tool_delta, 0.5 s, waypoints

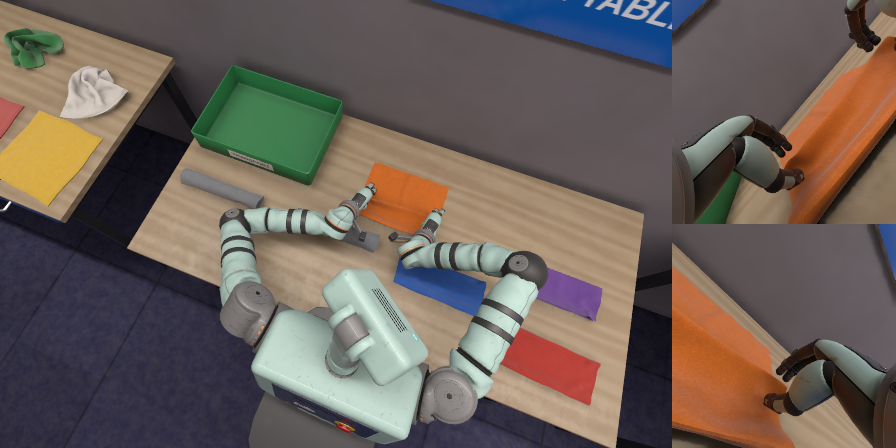R 302 1093 410, 28 89 37, 54 -46 71, 27, tips 12 19 105, 17 59 105, 3 59 105. L 105 1093 487, 26 89 38, -50 46 -73, 27, tips 13 -19 104, 18 -59 105, 4 -60 105. Base. Camera 1122, 0 94 34, 100 0 0

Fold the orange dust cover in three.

R492495446539507478500t500500500i500500500m500500500 L506501447462495483501t500500500i500500500m500499500 B500500500
